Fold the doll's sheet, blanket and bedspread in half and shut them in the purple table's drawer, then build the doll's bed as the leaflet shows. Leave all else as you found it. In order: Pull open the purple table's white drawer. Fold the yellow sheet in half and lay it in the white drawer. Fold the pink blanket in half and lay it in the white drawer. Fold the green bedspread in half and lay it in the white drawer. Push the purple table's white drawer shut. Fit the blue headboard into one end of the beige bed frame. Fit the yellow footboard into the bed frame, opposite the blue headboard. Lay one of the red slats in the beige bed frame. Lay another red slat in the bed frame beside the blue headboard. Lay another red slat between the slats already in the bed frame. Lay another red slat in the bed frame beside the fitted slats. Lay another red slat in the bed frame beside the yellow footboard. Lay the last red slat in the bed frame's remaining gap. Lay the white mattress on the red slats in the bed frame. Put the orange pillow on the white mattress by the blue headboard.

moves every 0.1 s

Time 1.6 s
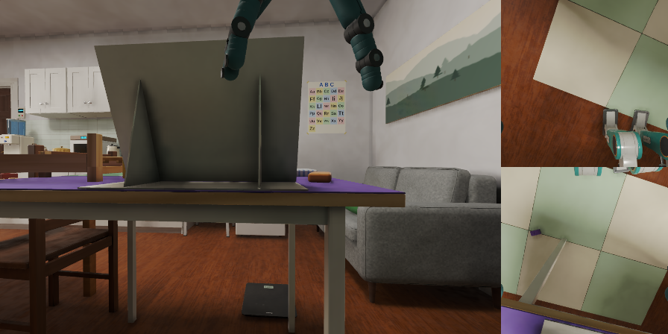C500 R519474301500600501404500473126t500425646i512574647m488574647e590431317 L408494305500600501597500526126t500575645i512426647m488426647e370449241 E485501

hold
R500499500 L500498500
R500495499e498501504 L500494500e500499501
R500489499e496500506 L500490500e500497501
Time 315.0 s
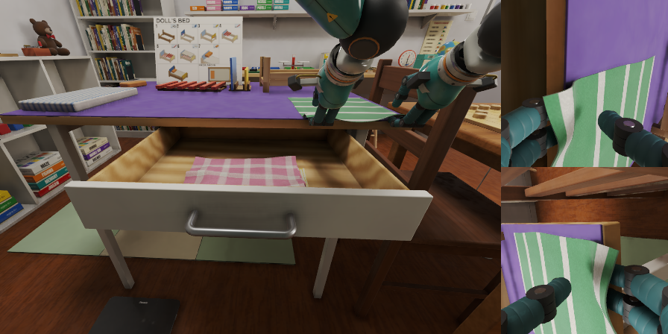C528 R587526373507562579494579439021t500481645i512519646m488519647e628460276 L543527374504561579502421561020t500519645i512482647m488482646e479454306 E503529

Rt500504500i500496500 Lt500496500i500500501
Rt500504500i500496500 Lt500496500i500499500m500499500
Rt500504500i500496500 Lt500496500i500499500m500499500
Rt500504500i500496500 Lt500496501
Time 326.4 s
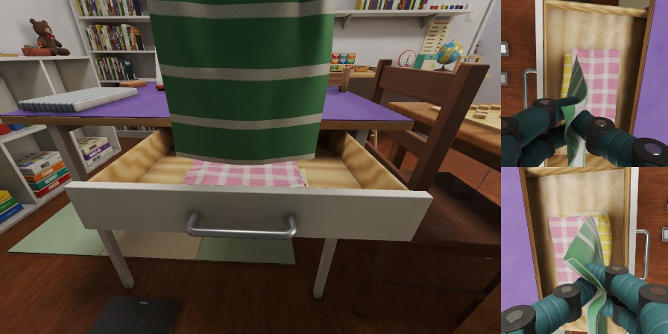C528 R522468330501599516497516401000t500501644i512507648m488509643e590422294 L478470331500599515504485599000t500498643i512490645m488489645e410419292 E503529

R500502499 L500502499
R500504499499500500500 L500504499
R500506499 L500505499
R500508498499500500500 L500507498499500500500
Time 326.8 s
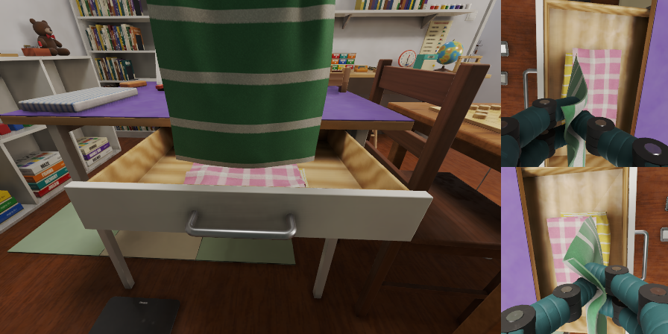C528 R522470330501599515497515401000t500501644i512507648m488509643e590422294 L478471331500599515504485599000t500498643i512490645m488489645e410420293 E503529

R500509498499500500500 L500509498
R500510499498500500500 L500511499499500499500
R500512499 L500513500499500499500
R500514500498500501500 L500514500498500500500
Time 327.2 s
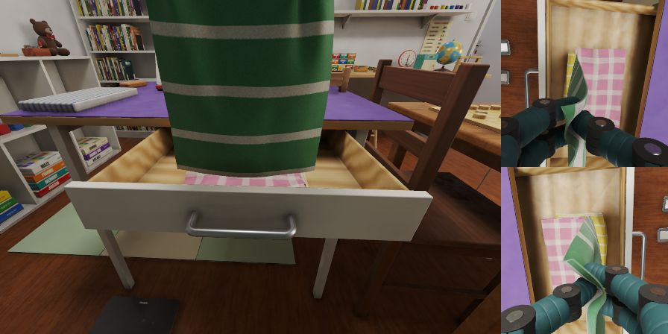C528 R522474329501599513497513401000t500501644i512507648m488509643e591424295 L478476330501599513503487599000t500498643i512490645m488489645e409422293 E503529

R500515501 L500514501
R501514504499500500500e499504502 L501514504499500500500
R501514508499500500500 L501514508
R500512511499500500500 L500512511499500500500
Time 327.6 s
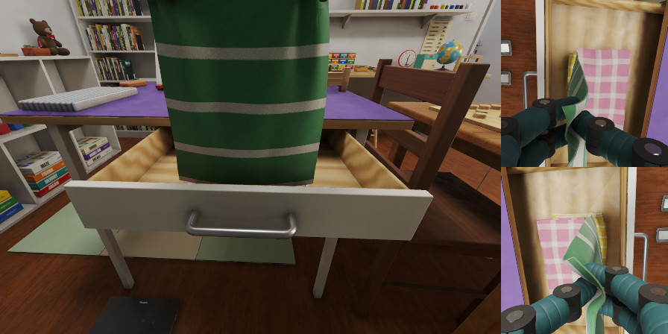C528 R522480331500599511497511401000t500501644i512507648m488509643e591427296 L478481332501599512503488599000t500498643i512490645m488489645e409424295 E503529

R501512512499500500500 L500511512
R501511512499500500500 L500511512499500500500
R501510512 L501510512499500500500e506501504
R500508513499500500500 L501509513e506501504
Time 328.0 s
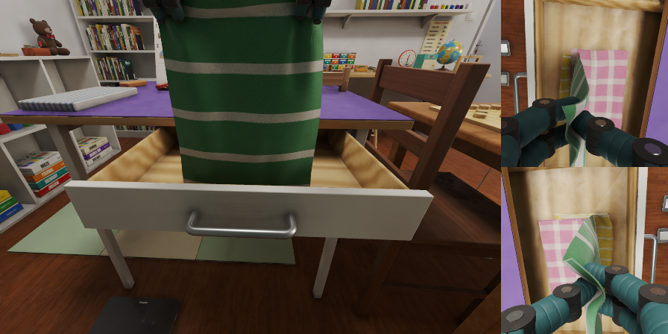C528 R522485336500600509497509400000t500501644i512507648m488509643e589430298 L479486337500600510503490599000t500498643i512490645m488489645e411427297 E503529

R500508514 L501507514499500500500
R501509514 L500509514
R501509514 L500508514
R501508513 L500509513
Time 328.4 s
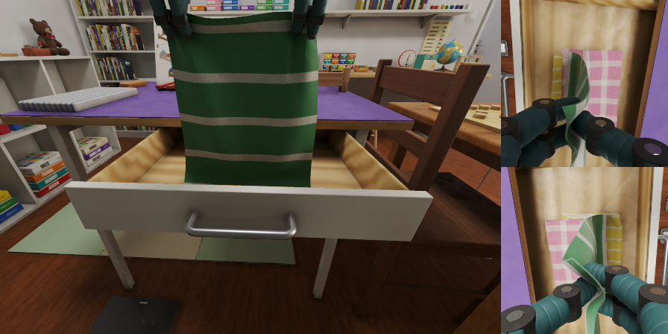C528 R522489342500600509497509400000t500501644i512507648m488509643e587433300 L479490343500600509503491600000t500498643i512490645m488489645e414429300 E503529

R501509513 L501509513
R501510513 L501510513
R501510512 L500510513
R501510512 L500511512
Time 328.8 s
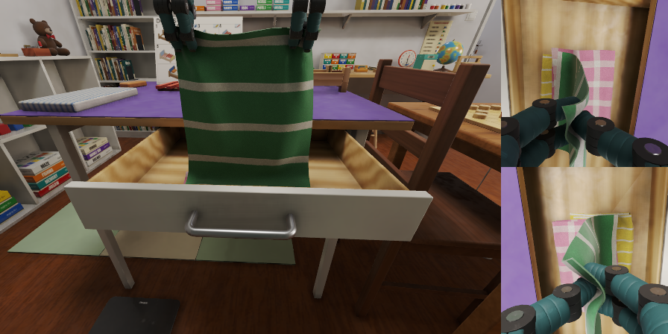C528 R523493347500600509497509400000t500501644i512507648m488509643e585436302 L479494349500600509503491600000t500498643i512490645m488489645e416432302 E503529

R501511512 L500510512
R500512511 L501511511
R500511511 L501511511
R501511511e494504503 L501511511
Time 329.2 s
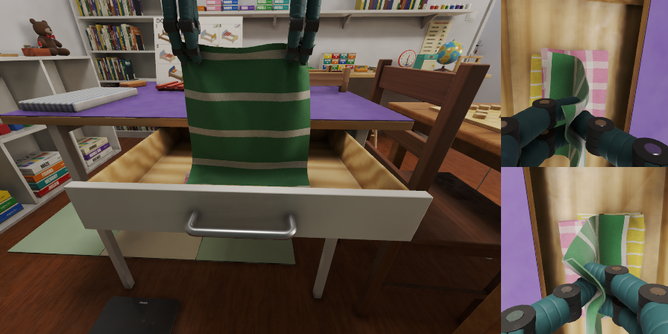C528 R523498352500600509497509400000t500501644i512507648m488509643e583440303 L479499354500600509503491600000t500498643i512490645m488489645e419435304 E503529

R501512510 L500512510
R500513509 L500513509501500500500
R501514509 L500513510
R501513509501500500500 L500513510
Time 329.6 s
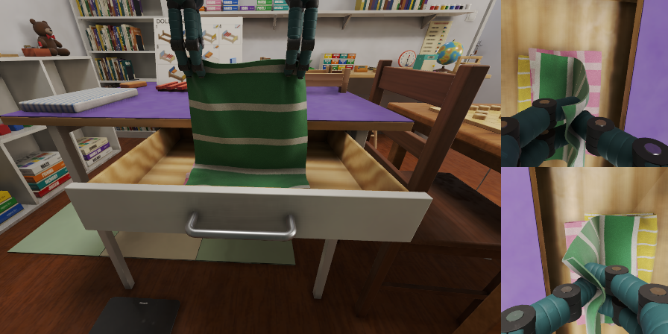C528 R523504357500600508497508400000t500501644i512507648m488509643e581443304 L479505358500600510503490599000t500498643i512490645m488489645e421438306 E503529

R500513508 L500514508501500500500
R500513508501500500500 L501514507
R500514507501500500500 L500514507501500500500
R501515507502500500500 L500514507501500500500
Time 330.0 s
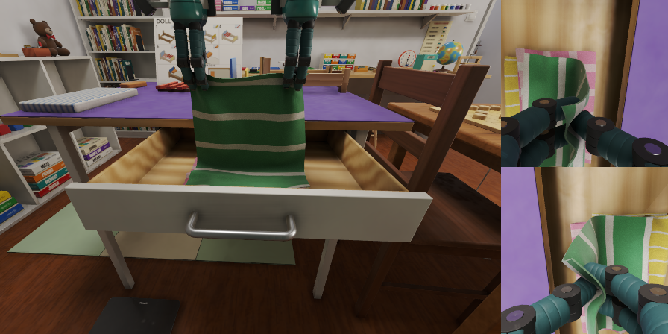C528 R523509360500600510497510401000t500501644i512507648m488509643e579447306 L479511361500599511503489599000t500498643i512490645m488489645e422442307 E503529

R500515506 L500514506
R500515505501500500500 L500515506502500500500
R500515505501500500500 L500516505
R501515504502500500500e498504502 L501515504502500500500
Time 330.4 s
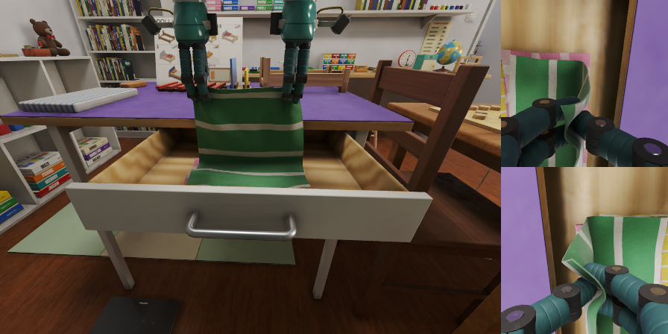C528 R523516363500599512497512401000t500501644i512507648m488509643e578450306 L479517364500599513503487599000t500498643i512490645m488489645e423445308 E503529

R501516502502500499500 L500515502502500500500
R500515500503500500500 L500516500503500500500
R499515500504500500500 L500515499504500499500e497503500
R501517499505500500500 L500516499504500499500e496502499
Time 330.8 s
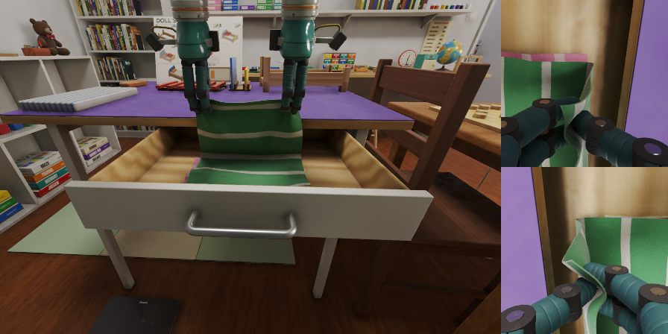C528 R523522363500599516497516401000t500501644i512507648m488509643e579452307 L480523364501599517503483599000t500498643i512490645m488489645e423447309 E503529

R500516498505500500500 L500516498505500500500
R500515497505500500500 L499516498506500500500
R499514496505500500500 L499514497506500500500
R500514494506500500500 L499513495505500500500
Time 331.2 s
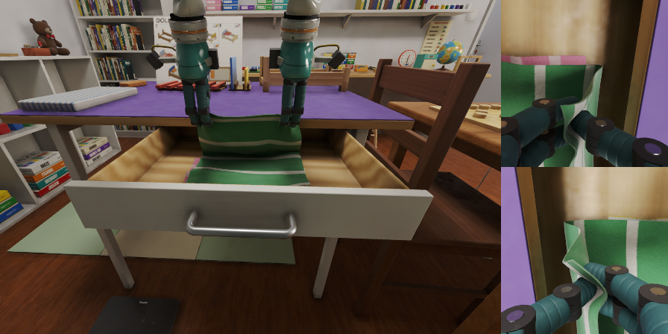C528 R523528362500597523497523403000t500501644i512507648m488509644e581454306 L479530364501597525503475597000t500498643i512490645m488489645e421449308 E503529

R500512493506500500500 L500512493505500500500
R500510493505500500500 L500510492505500500500
R499508493504500500500 L500508493504500500500
R499506494503500500500 L500507494503500499500
